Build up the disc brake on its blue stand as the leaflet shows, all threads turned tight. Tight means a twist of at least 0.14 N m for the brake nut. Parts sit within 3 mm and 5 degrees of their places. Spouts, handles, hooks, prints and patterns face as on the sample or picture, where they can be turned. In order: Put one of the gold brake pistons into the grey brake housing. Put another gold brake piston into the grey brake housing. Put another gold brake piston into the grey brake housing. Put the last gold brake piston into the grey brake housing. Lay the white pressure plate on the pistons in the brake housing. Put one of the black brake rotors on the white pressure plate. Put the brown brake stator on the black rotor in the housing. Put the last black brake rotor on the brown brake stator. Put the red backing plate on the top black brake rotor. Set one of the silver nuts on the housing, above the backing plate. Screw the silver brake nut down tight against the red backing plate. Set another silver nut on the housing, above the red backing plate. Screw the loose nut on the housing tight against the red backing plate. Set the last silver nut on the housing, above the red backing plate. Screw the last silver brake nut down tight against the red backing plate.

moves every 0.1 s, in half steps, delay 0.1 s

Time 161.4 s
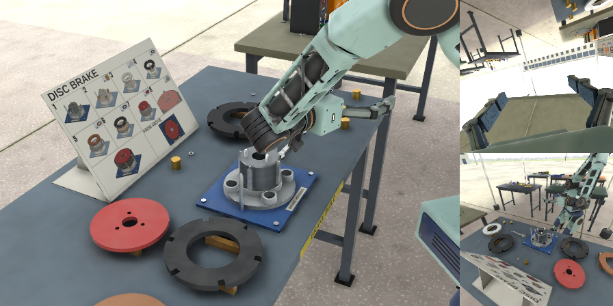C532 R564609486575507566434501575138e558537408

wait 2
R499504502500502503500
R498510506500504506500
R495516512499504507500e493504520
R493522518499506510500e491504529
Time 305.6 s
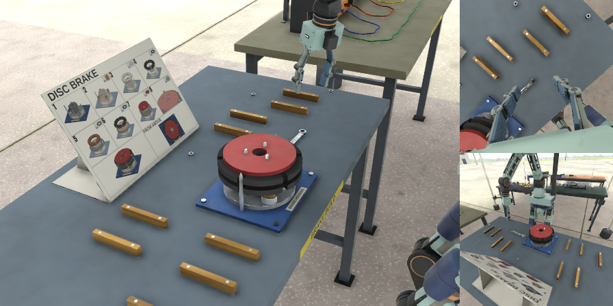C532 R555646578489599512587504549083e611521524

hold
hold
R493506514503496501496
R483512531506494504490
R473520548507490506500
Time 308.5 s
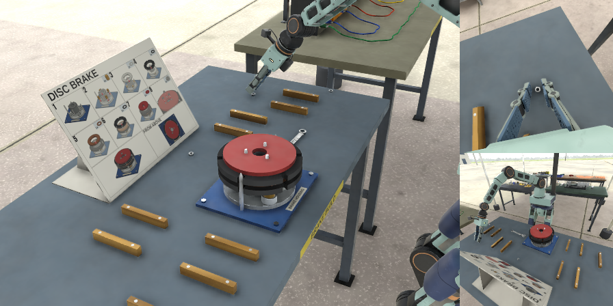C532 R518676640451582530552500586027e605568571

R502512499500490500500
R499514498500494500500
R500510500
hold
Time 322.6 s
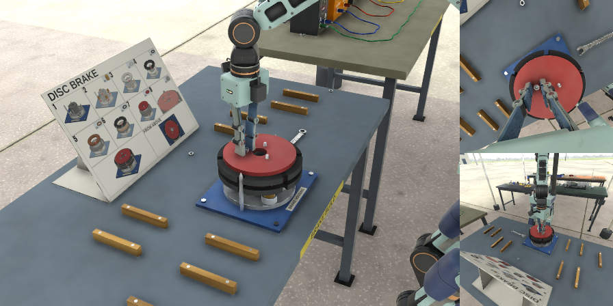C532 R506650504499600500564501577022e584540499

R502500499499388498500
R500500500499388498500
R500502500500390500500
R500500500500388500500
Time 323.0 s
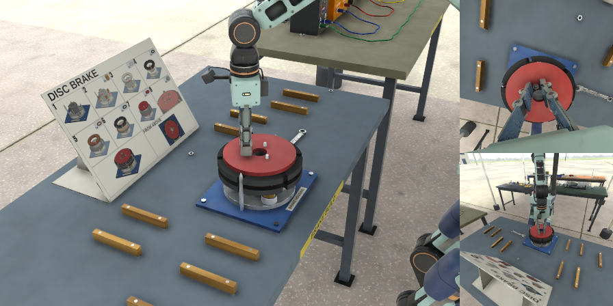C532 R506651504500600500475501597022e584540507

R500498500500388500500e500504522
R500500500500388500500
R499500498500388500500
R500500500500388500500
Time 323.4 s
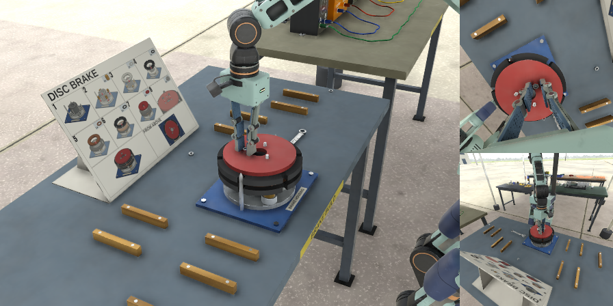C532 R506650504500600500417500555022e584541511

R500500500500390500500
R500500500500392500500
R500500500500422500500
R500500500500466500500
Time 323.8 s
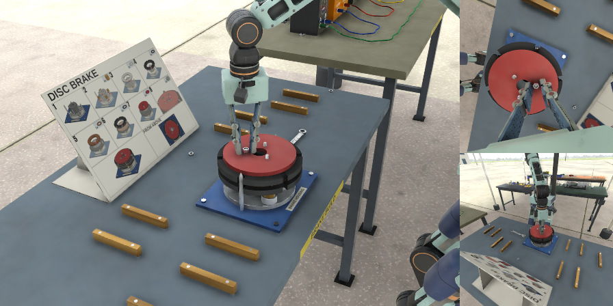C532 R506650504500600500402500479022e584542517

hold
R499500498500500500500
R500500500500500500488
hold
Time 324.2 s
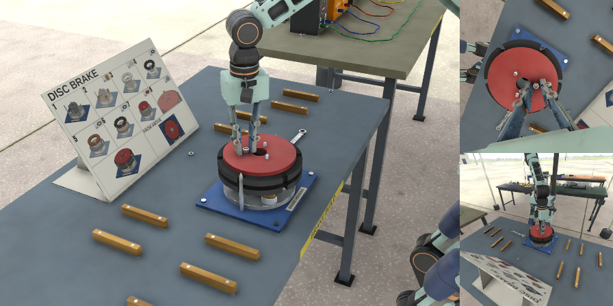C532 R506650504500600500404500471022e584542518

hold
hold
R500500500500502500500
R500500500500534500500
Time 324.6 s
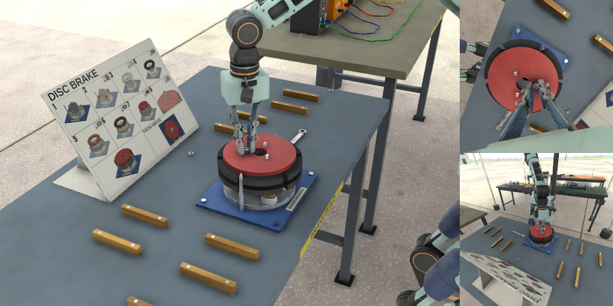C532 R506650504500600500404501472013e584542518

R500500500500578500500
R500500500500604500500
R498500501500610500500
R498500501500612500500
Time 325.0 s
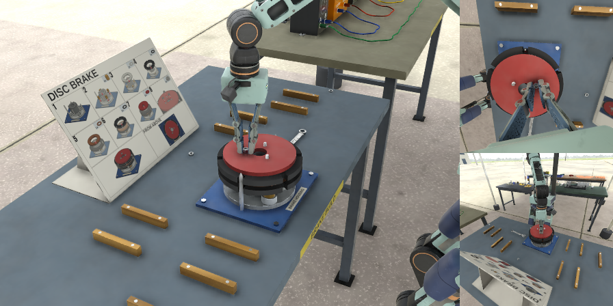C532 R506650504501600500404501529013e584541515

R498500501500612500500
R498500501501612502500
R496500502501612502500
R496500502500612500500
